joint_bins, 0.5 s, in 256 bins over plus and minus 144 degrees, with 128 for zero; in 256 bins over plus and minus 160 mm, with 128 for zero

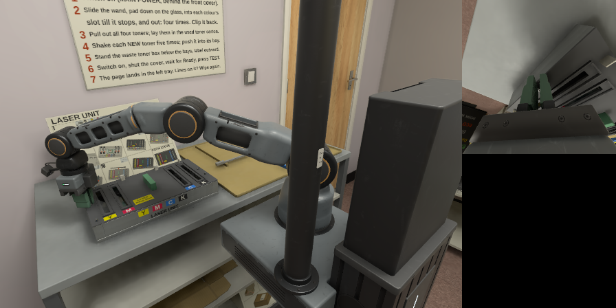R joints -49 63 43 0 74 -2, 475 471 72, 0 0 -100, 77 -64 0, 8. Torso joints 496. Base. Camera -308 491 495, 75 -52 -40, -59 -81 -4

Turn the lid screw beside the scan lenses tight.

129 127 130 128 127 167 0 128 128 128 128
